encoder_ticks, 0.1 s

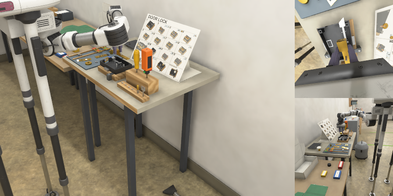R joints 64 103 -83 126 -75 88 -27, 620 7 1001, 0 0 -100, 100 1 0, 25. Torso joints 661. Base. Camera -283 -1424 1691, 53 68 -51, 79 -62 0
2771,3219,1108,3482,1193,3054,1735,25,661,0,0,2048

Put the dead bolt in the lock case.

2722,3229,1109,3533,1203,3033,1833,0,661,0,0,2048
